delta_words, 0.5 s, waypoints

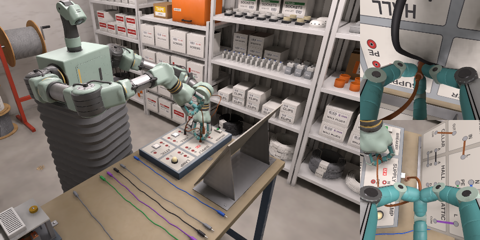R 70 533 1001, 58 77 28, 43 0 -90, 0, tips 0 -9 134, 6 4 134, -6 4 134. L 98 776 1147, -6 97 -23, 12 23 96, 7, tips 0 11 143, 10 -7 143, -10 -6 143. Base. Camera 841, -1 50 86, 100 1 0

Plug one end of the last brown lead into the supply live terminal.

R right 1 down 1 open 1t500507495i491494493m510494492 L left 2 down 1 away 1 tipaway 0 open 9t500511502i508496502m492495502 B500500500
